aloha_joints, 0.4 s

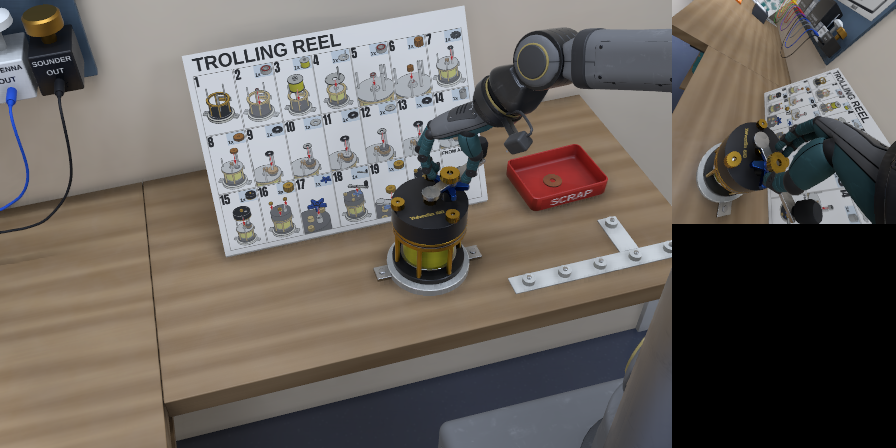R joints 65 47 79 110 -31 36 -32, 490 66 993, 0 -2 -100, 61 79 -1, 31, tips 12 17 105, 20 60 105, 6 61 105. Torso joints 578. Base. Camera -220 350 1658, 70 -13 -70, -23 -97 -6
[1.140, 0.813, 1.386, 1.921, -0.534, 0.622, -0.567, 0.39, 0.012, 0.017, 0.105, 0.020, 0.060, 0.105, 0.006, 0.061, 0.105, 0.578, 0.000, 0.000, 0.000]

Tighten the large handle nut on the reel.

[0.799, 1.234, 1.443, 1.341, -0.570, 1.463, -1.493, 0.26, 0.012, 0.025, 0.105, 0.020, 0.054, 0.105, 0.006, 0.053, 0.105, 0.578, 0.000, 0.000, 0.000]
